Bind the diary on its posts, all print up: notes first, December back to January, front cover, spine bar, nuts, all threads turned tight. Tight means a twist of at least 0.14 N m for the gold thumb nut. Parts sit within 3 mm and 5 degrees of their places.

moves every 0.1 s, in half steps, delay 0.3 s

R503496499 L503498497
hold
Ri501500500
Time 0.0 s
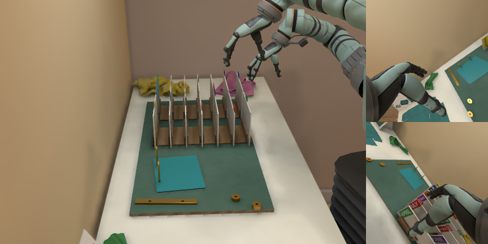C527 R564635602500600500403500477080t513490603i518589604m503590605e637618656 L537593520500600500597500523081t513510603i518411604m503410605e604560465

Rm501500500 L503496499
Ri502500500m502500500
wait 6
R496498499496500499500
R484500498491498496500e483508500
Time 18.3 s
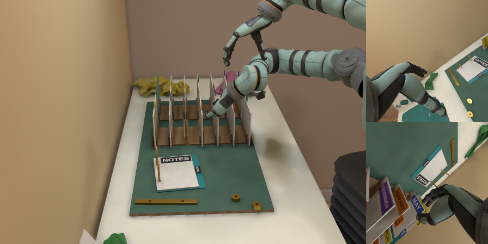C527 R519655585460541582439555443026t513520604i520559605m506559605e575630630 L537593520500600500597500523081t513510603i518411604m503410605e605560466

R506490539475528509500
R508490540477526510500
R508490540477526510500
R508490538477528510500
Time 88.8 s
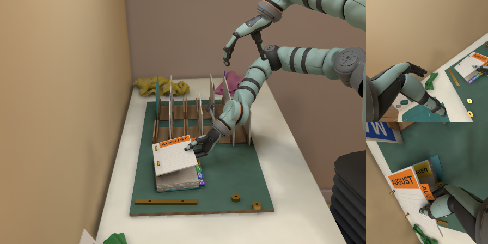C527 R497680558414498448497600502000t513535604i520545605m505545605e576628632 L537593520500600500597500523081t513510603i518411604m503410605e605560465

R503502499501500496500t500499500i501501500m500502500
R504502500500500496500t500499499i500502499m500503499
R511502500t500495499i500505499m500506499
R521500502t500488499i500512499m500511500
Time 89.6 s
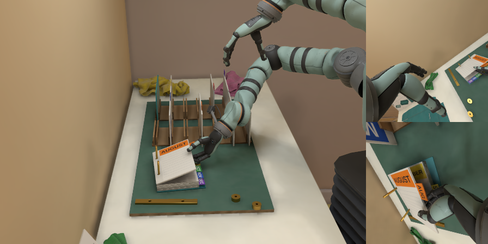C527 R501683559414502448500600502018t513525604i521555605m506555605e577628632 L536593520500600500597500523081t513510603i518411604m503410605e605560465

R543478511485516490500
R520474508479522487500
R510472508476524484500
R507472509474526483500
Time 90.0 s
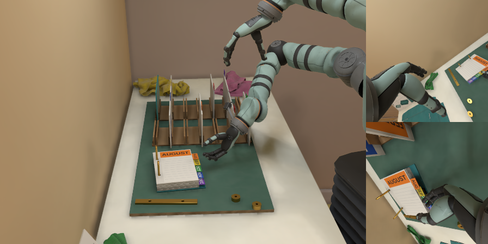C527 R514680561412502453504600498026t513520605i520559605m506558605e583626638 L537593520500600500597500523081t513510603i518411604m503410605e605560465

R508470507476526486500
R508470507476524486500
R508470507476524484500
R507470509476524484500
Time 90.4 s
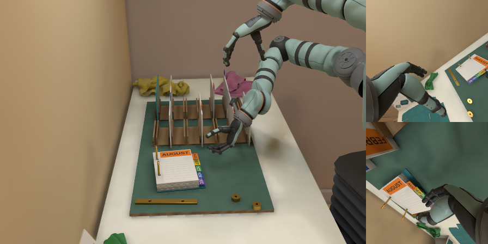C527 R516675564405507469514597478026t513520605i520559605m506558605e586623640 L536593520500600500597500523081t513510603i518411604m503410605e604560465

R507470509476526484500
R507472509476526484500
R507470509476524486500
R507470509476524486500
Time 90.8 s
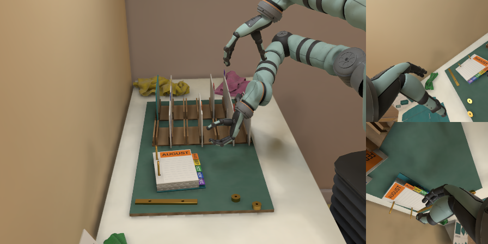C527 R517670567402514486519589458026t513520605i520559605m506558605e587619641 L537593520500600500597500523081t513510603i518411604m503410605e604560465

R507470509476526484500
R507470509476526484500
R507472509476524484500
R508474512476524484500
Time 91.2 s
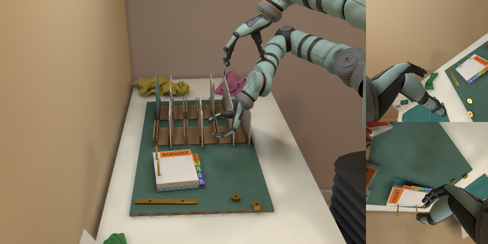C527 R518664570403525501519576438026t513520605i520559605m506558605e590614642 L537593520500600500597500523081t513510603i518411604m503410605e604560465

R507476514476526486500
R507478514476526486500
R508480516476524484500
R510482519476524484500
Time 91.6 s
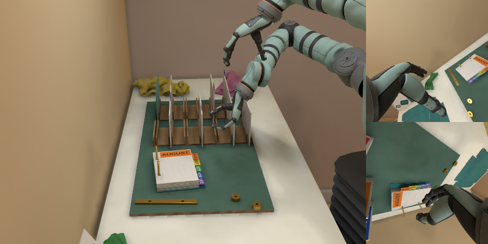C527 R520659573409538514514561422026t513520605i520559605m506558605e592610643 L537593520500600500597500523081t513510603i518411604m503410605e604560465

R509486521476526484500
R509488521476526484500
R511490522476524486500
R510490523476524486500
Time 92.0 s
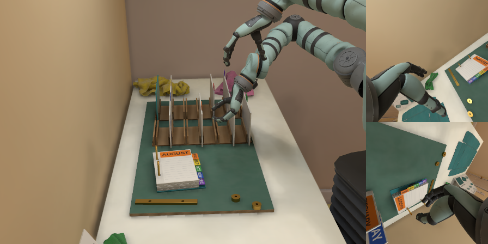C527 R521656577418552522504545411026t513520605i520559605m506558605e596605644 L537593520500600500597500523081t513510603i518411604m503410605e604560465

R510490523476526484500
R510492523476526484500
R511492526476524484500
R511492526476524484500
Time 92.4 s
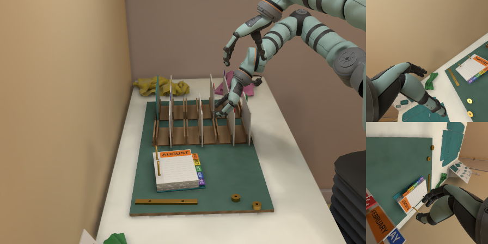C527 R523655583430566526490527404026t513520605i520559605m506558605e601600645 L537593520500600500597500523081t513510603i518411604m503410605e604560465

R510492523476526484500
R509494525476526484500
R511492526476524486500
R511492526476524486500
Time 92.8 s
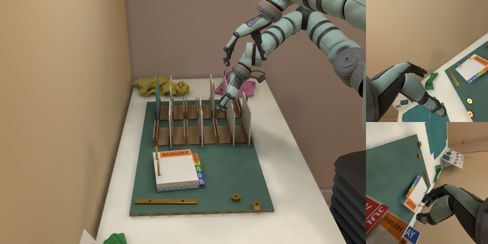C527 R525655589444579525474512404026t513520605i520559605m506558605e607596646 L537593520500600500597500523081t513510603i518411604m503410605e604560465

R511492526476526484500
R509492525476526484500
R509494525476524484500
R510494528476524484500
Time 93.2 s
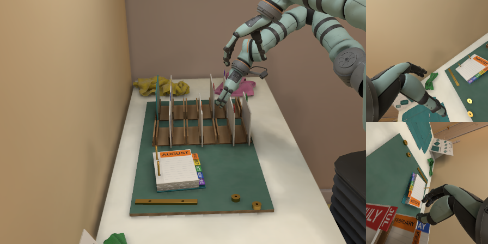C527 R528654594458589518457498410026t513520605i520559605m506558605e612592646 L537593520500600500597500523081t513510603i518411604m503410605e604560465

R510492528476526484500
R511492526476526484500
R511494526476524484500
R511494526476524486500
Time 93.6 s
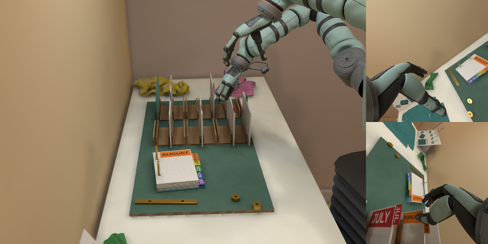C527 R530653600472596508439489421026t513520605i520559605m506558605e616589645 L537593520500600500597500523081t513510603i518411604m503410605e604560465

R511494526476526486500
R510494528476526484500
R512496529476524484500
R512496529476524484500e513512505
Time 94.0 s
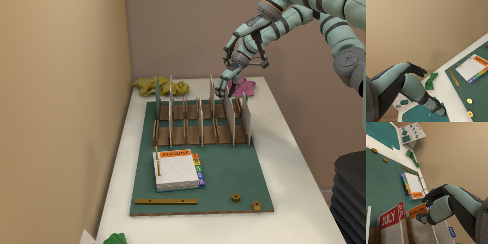C527 R532653606484599494424484437026t513520605i520559605m506558605e620587645 L537593520500600500597500523081t513510603i518411604m503410605e604560465

R511496526476526484500e513518510
R511500526476526484500e511518509
R511502526476524484500e510516508
R512506524476524484500e510518508
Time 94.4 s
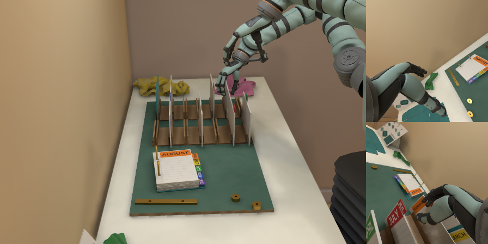C527 R534653612494597477412484456026t513520605i520559605m506558605e623588646 L537593520500600500597500523081t513510603i518411604m503410605e604560465

R512508524476526484500e510516506
R512510524476526484500e509518506
R510510523478524485500e506520507
R509510521479520487500
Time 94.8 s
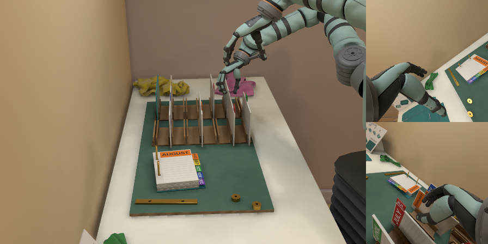C527 R536654617500592460403489476026t513520605i520559605m506558605e627591648 L537593520500600500597500523081t513510603i518411604m503410605e604560465

R507506514485516490500
R506504507491510494500
R506500502496506499500
R504496500500502500500
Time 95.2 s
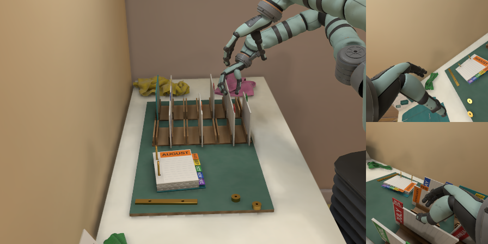C527 R538657622501584445400498494026t513520605i520559605m506558605e629595649 L537593520500600500597500523081t513510603i518411604m503410605e604560465

R503496499
hold
hold
hold
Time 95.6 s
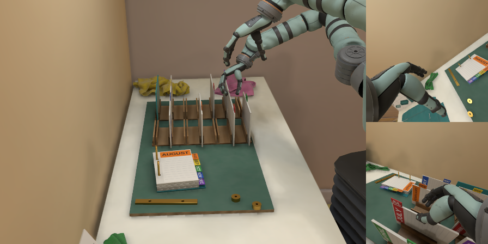C527 R538657623501582443400500498026t513520605i520559605m506558605e629595649 L537593520500600500597500523081t513510603i518411604m503410605e604560465

R503506499t500506500i500496500m500495500
R503518499
R503530497t500506500i499496500m500495500
R501540496t500505500i499496500m500495500
R501542498t500505500i500496500m500495500
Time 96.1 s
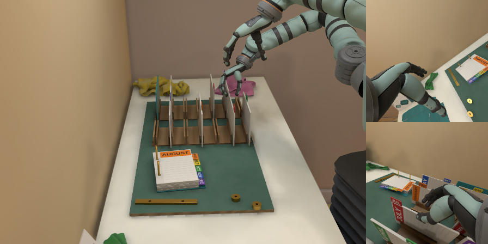C527 R538659623501582443400500498021t513523605i521557605m506556605e629596649 L537593520500600500597500523081t513510603i518411604m503410605e604560465

R503540499t500505500i500496500m500495500
R503532497t500505500i500496500m500495500
R503520499t500505500i500496500m500495500
R503508499t500505500i500495500m500495500
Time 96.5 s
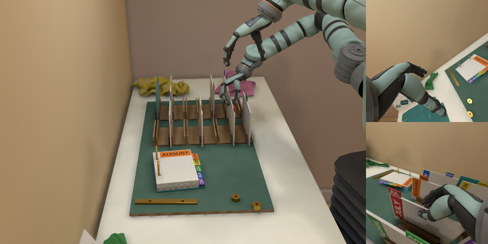C527 R538668623501582443400500498009t513529605i520552605m506550605e627599650 L536593520500600500597500523081t513510603i518411604m503410605e604560465

Rt500501499i500495500m500499499
Ri500495500
Rt500510497i499497499m499495498
Rt502526489i498491495m498488494
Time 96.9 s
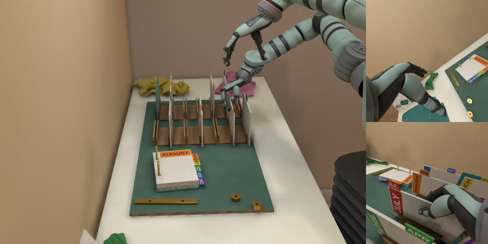C527 R538673623501582443400499498001t513532605i520547605m506546606e625602651 L537593520500600500597500523081t513510603i518411604m503410605e604560465

R503494497t505538479i496485492m498482490
R504482491t506539475i496482490m499479487
R503464482
R504438469
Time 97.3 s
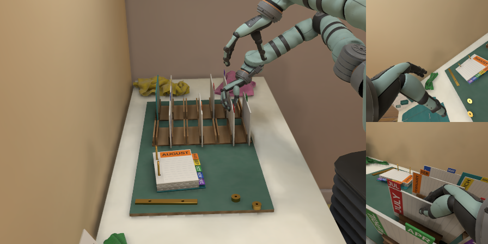C527 R538673623501582443400500498000t513535605i520546605m503546606e625602651 L537593520500600500597500523081t513510603i518411604m503410605e604560465

R503416454
R504404448
R505400446
R503398445i497480490m498481488e510486496
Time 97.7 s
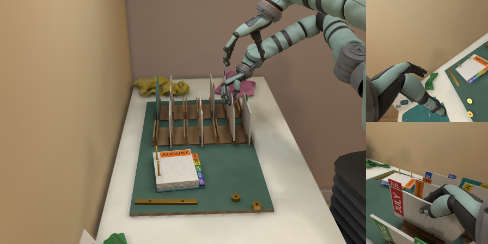C527 R538663618501582443400500498000t513535604i519546605m505545605e628600650 L536593520500600500597500523081t513510603i518411604m503410605e604560465

R501400444500498500500
R496414447506492500500
R489432448513484501500t503537476i496479489m498482488
R482460458519476501500
